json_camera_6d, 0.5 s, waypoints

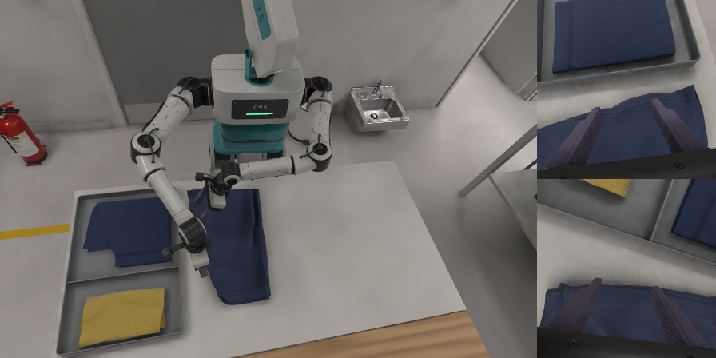R -234 289 1129, -8 56 83, -35 -79 50, 77. L -264 121 1238, -55 54 64, -20 -82 53, 77. Base. Camera 1194, 11 -55 -83
{"right": {"position": [-0.234, 0.289, 1.129], "rotation": [-0.932, 0.253, -0.260, -0.354, -0.792, 0.497], "gripper": 0.077}, "left": {"position": [-0.264, 0.121, 1.238], "rotation": [-0.812, -0.166, -0.559, -0.197, -0.824, 0.531], "gripper": 0.077}, "base": [0.000, 0.000, 0.000]}

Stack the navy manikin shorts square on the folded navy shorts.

{"right": {"position": [-0.272, 0.230, 1.126], "rotation": [-0.971, 0.207, -0.119, -0.239, -0.817, 0.526], "gripper": 0.072}, "left": {"position": [-0.152, 0.125, 1.215], "rotation": [-0.886, -0.109, -0.450, -0.169, -0.828, 0.534], "gripper": 0.072}, "base": [0.000, 0.000, 0.000]}
